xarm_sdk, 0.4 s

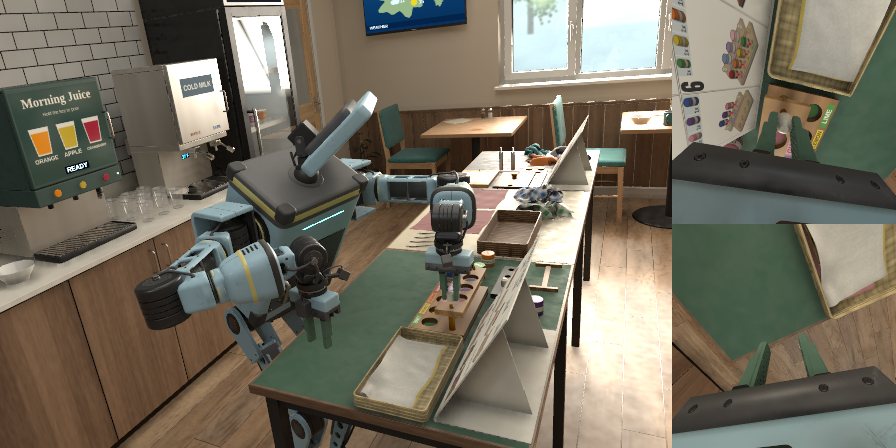R 400 -286 134, -1 -1 -100, 100 1 -1, 41. L 537 56 124, -1 0 -100, -97 -25 1, 18. Base. Camera 1185 -989 769, -66 67 -33, 74 66 -12
right.set_servo_cartesian([400.3, -286.4, 133.6, -179.6, 0.4, 90.5])
right.set_gripper_position(313)
left.set_servo_cartesian([536.7, 55.7, 123.5, 179.5, 0.2, -75.5])
left.set_gripper_position(142)
base.move(0.0, 0.0, 0.0)

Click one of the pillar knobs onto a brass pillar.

right.set_servo_cartesian([400.2, -286.4, 133.6, -179.6, 0.4, 90.5])
left.set_servo_cartesian([536.4, 56.5, 115.5, 179.6, 0.1, -75.5])
left.set_gripper_position(1)
